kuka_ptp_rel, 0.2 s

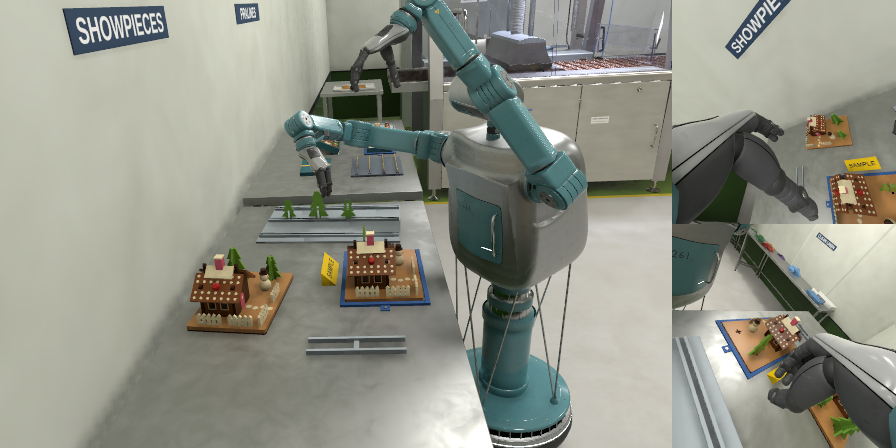R joints 111 52 -80 77 127 -88 -52, 535 -256 184, -7 5 -100, 9 99 4, 17, tips 15 31 124, 21 63 125, 4 62 125. L joints 159 -19 -47 7 54 -109 26, 496 10 525, 6 0 -100, -100 0 -6, 96, tips 15 12 123, 21 -106 124, 4 -106 125. Torso joints 203. Base. Camera 1139 1128 711, -38 -84 -39, -90 44 -6

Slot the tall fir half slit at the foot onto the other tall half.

R: PTP_REL {A1 -0.63, A2 3.87, A3 -1.82, A4 -3.49, A5 1.30, A6 -1.80, A7 -0.69}
R: GRIP(14.0)
R: SET_thumb({thumb_x 0.0, thumb_y 3.2, thumb_z 0.0})
R: SET_index({index_x 0.0, index_y -3.5, index_z 0.0})
R: SET_middle({middle_x 0.8, middle_y -2.3, middle_z 0.0})
L: PTP_REL {A1 -0.25, A2 0.38, A3 0.02, A4 0.87, A5 0.02, A6 -0.31, A7 0.33}
